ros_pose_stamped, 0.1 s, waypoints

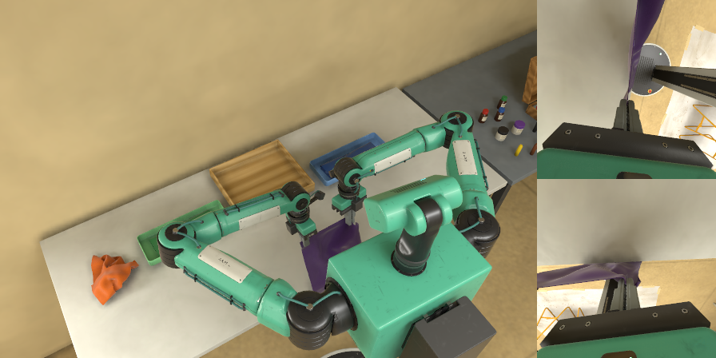R 405 -114 212, -21 -1 -98, 18 -98 -3, 3. L 404 58 211, -19 -9 -98, -98 -3 19, 2. Base. Camera -326 536 1566, 58 -28 -77, -46 -89 -2
right_pose: {position: {x: 0.4046, y: -0.1136, z: 0.2116}, orientation: {x: -0.991, y: -0.089, z: 0.105, w: 0.005}}
right_gripper: {position: 0.0026}
left_pose: {position: {x: 0.4038, y: 0.0583, z: 0.2106}, orientation: {x: 0.718, y: -0.688, z: -0.036, w: 0.101}}
left_gripper: {position: 0.0019}
base: {forward: 0.0000, left: 0.0000, turn_left: 0.000}

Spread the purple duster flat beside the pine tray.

right_pose: {position: {x: 0.4295, y: -0.1095, z: 0.1990}, orientation: {x: -0.993, y: -0.089, z: 0.081, w: 0.002}}
right_gripper: {position: 0.0000}
left_pose: {position: {x: 0.4285, y: 0.0619, z: 0.1976}, orientation: {x: 0.720, y: -0.689, z: -0.019, w: 0.084}}
left_gripper: {position: 0.0000}
base: {forward: -0.0002, left: 0.0004, turn_left: 0.000}
